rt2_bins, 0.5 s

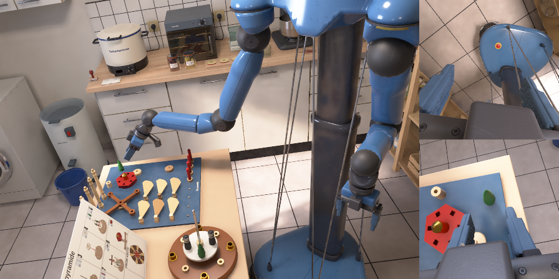R 383 -736 98, 43 -48 -77, -75 -66 0, 46. L 220 235 126, 0 0 -100, 0 -100 0, 94. Base. Camera 1005 470 1008, -56 -60 -57, -65 75 -14

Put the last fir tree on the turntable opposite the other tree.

0 137 118 112 129 128 128 131 128 128 128 128 128 128 0 128 128 128
